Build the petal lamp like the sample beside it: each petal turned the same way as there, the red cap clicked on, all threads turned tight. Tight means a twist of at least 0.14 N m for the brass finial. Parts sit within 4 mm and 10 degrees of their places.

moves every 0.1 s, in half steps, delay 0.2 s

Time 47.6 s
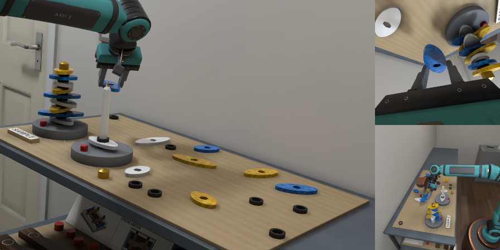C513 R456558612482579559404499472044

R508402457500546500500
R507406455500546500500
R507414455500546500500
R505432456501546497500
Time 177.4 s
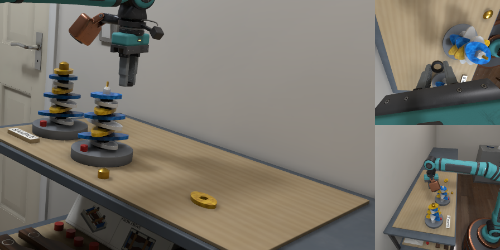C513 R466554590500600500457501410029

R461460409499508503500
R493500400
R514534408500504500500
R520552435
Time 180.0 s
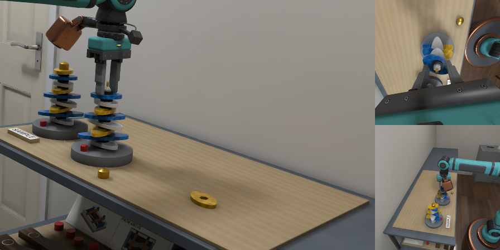C513 R460560568500600500452500412042

R531462478500502500500
R550458452500506500500
R561468425500512500500
R566490403500518500500
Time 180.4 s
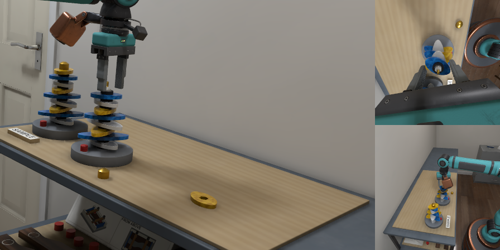C513 R465555565500600500451500413058

R562510394500522500500
R560522390499522498500
R559526388499522498500
R559528388499524498500
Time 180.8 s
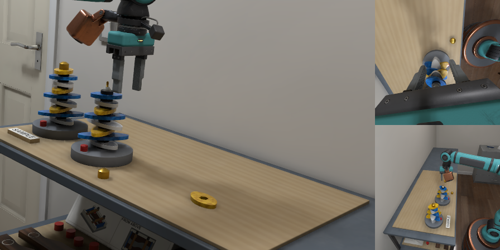C513 R475555550499600501442500418058

R560528390499524498500
R562532394499524498500
R566536399499522498500
R572546411500522500500
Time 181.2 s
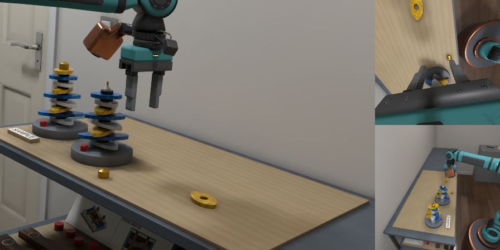C513 R487561528500600501430500429058

R580556425498522501500
R587568447497520499500
R592576465497518499500
R589580483499516498500
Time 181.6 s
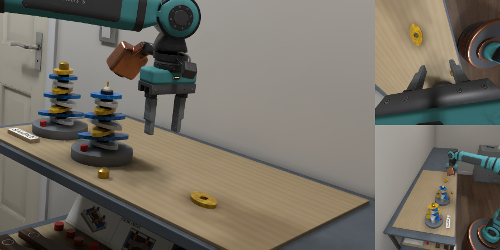C513 R501570514499600501421500438058

R587582492499514498500
R574570498499512498500
R559554500499508498500
R533530500
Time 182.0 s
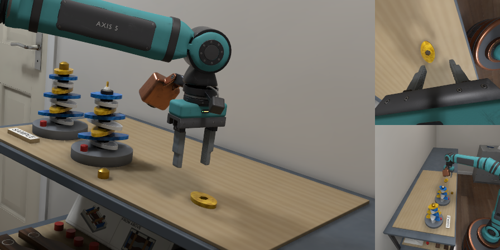C513 R517584512499600500416500446058

hold
hold
hold
hold
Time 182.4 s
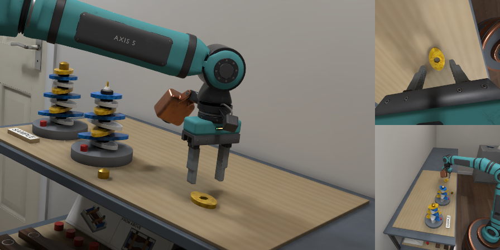C513 R521589511500600500415500447058

hold
R497498502
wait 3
R499526503
R501556502500502500500
R501572502
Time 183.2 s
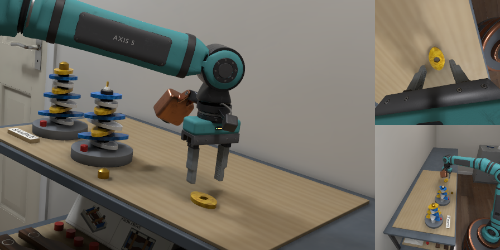C513 R521589512500600500415500447058

R500560500
R497532499
R497508499
R497500499500500500476
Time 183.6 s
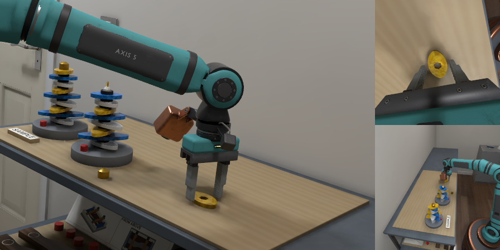C513 R522599512500600500415500448058

hold
hold
hold
R498496501
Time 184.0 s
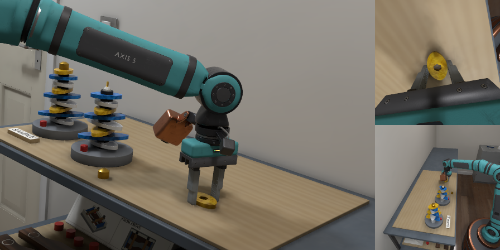C513 R521600512500600500415500448045

R493472504
R486442511500502500500
R463416531500506500500
R440410550500510500500
R424412567500514500500
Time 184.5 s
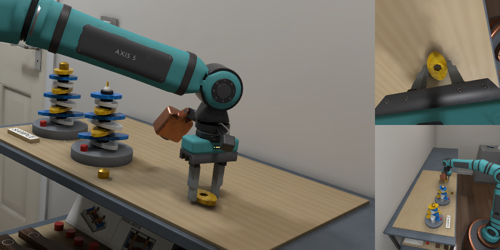C513 R521597512500600500414500448045

R418414572502516499500
R417418574502516499500
R415420576500514500500
R415418576500514500500
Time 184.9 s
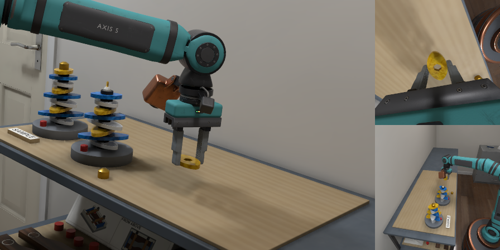C513 R508580524500600500410500456045

R417420574501516502500
R416418573501516502500
R416420573501516502500
R416420573500516500500
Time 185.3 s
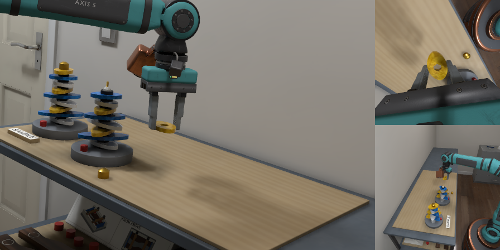C513 R494566538500600500406500465045

R416420573502516499500
R415420576503518501500
R414424574501520502500
R419442571501528502500
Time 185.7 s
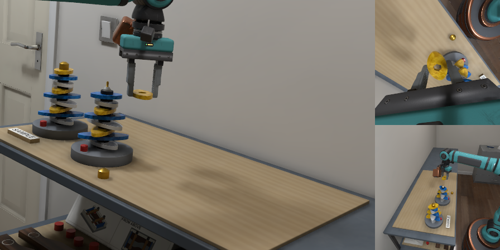C513 R479552551501600500403500474045

R427464564500536500500
R442494551500544500500
R459518536500546500500
R472540523503542501500
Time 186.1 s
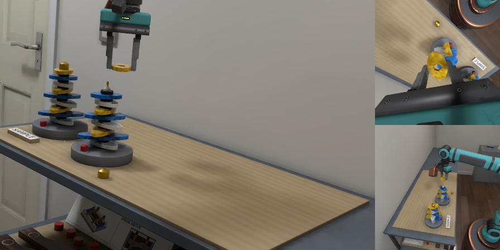C513 R467543562500600500401500489045

R479552516503536501500
R485554507502524499500
R492552503500512500500
R497536499
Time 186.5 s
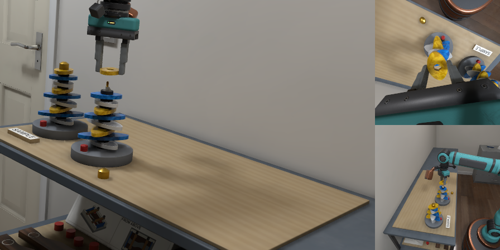C513 R461549568500600500401500515045

hold
hold
hold
hold
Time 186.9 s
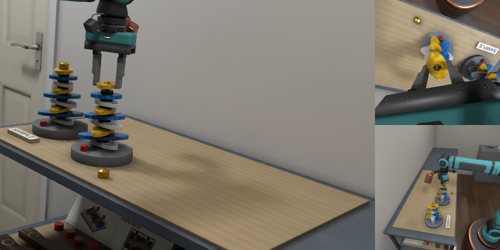C513 R460556568500600500402500520045

hold
R500498496
hold
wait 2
R499500498
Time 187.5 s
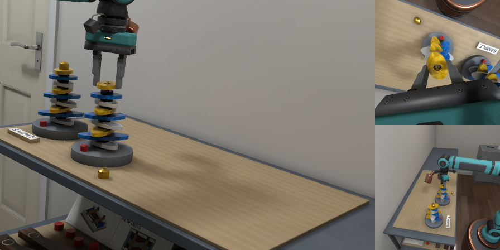C513 R460556568500600500402500520045

R499504498
R499506498
R499506498
hold
hold
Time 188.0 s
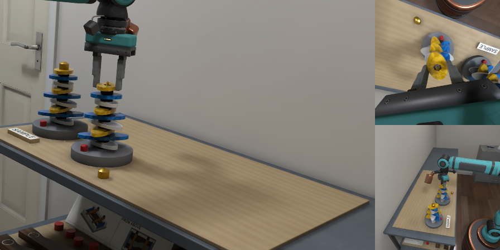C513 R460557568500600500402500520045

hold
R497500499
R497500499500500500513
hold
R499498498
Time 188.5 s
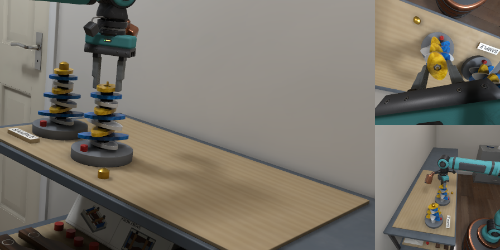C513 R460558568500600500402500520048

hold
R500496496
R495480482
R491462460
R492450436502506499500
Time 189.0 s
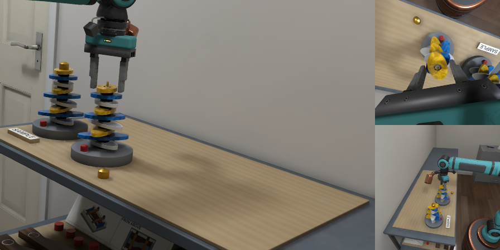C513 R460558568500600500402500520058

R495454418500512500480
R507482407500524500500
R518516403500532500500
R527554409500536500500
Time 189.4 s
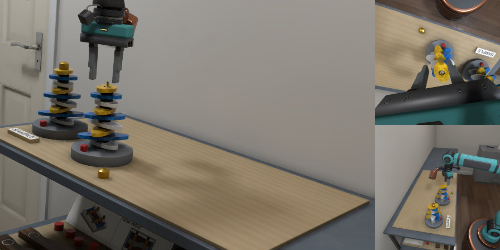C513 R460550555500600500404500526038

R525580420499534498500
R519600438497528499500
R514610451499520498500
R510616463500514500500
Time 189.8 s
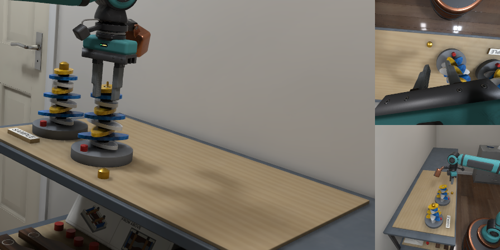C513 R464560542500600501410500544038

R508614469500512500500
R504600476499510498500
R503576482499508498500
R500544488
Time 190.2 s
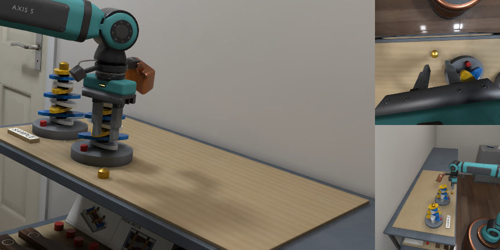C513 R466581535499600500415499552038

hold
hold
hold
R500528500
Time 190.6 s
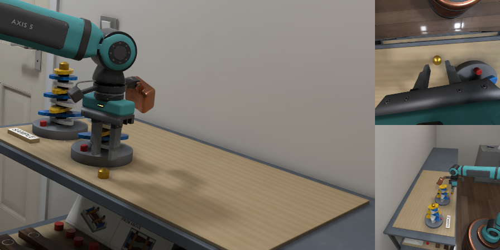C513 R466589533500600500416500555038

R502556499
R502572499
R502560499
hold
R499510498
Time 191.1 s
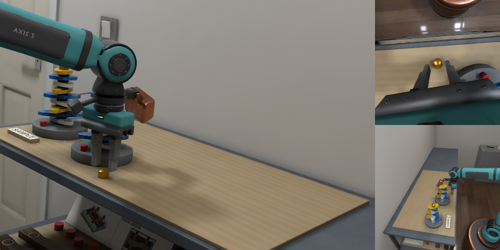C513 R467596533500600500416500555038

hold
R499500498500500500476
hold
hold
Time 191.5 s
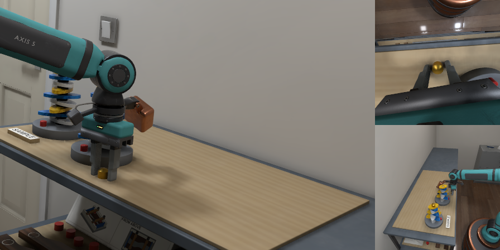C513 R467600533500600500416500555036

hold
R498484501
R498456504
R496418512500496500500
R492388524500492500500
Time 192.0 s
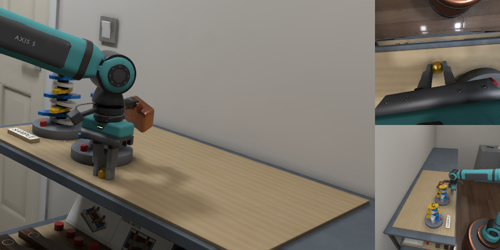C513 R467599533500600500416500555025

R491372534500486500500
R489368543500484500500
R489370545500484500500
R489370550500484500500
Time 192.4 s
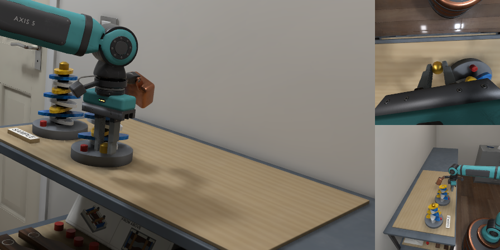C513 R466580538500600500413500550025

R488374555500480500500
R487382568501476502500
R483404585501470502500
R480432606501464502500
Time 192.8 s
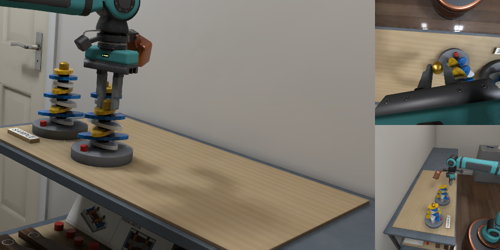C513 R464561545501600500409501541025

R478470602500464500500
R482510580500474500500
R488528544500484500500
R495522518
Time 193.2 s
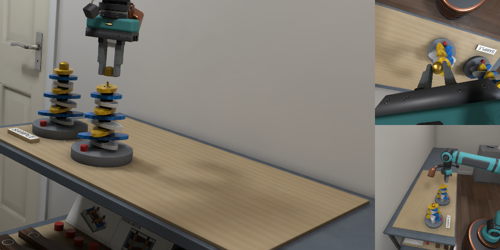C513 R461548564500600499402500520025

hold
R499500498
hold
hold
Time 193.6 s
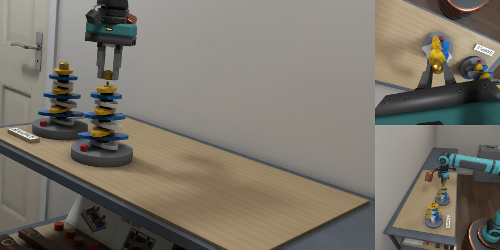C513 R460551568500600500401500515025

hold
R499502498
R499506498
R499510498
R499510498
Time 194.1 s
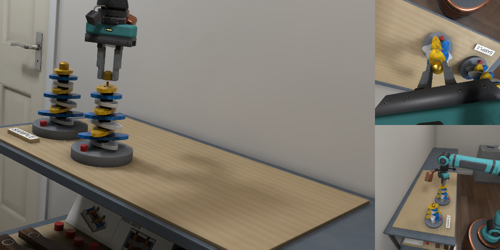C513 R460552568500600500401500515025

hold
hold
hold
R498502497
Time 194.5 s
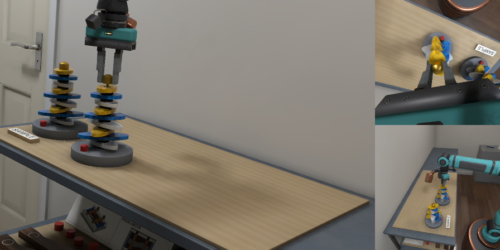C513 R460554568500600500401500515025

R498506497500508500500
R498506497500546500500
R497502499500588500500
R497500499500620500500
R497500499502630499500
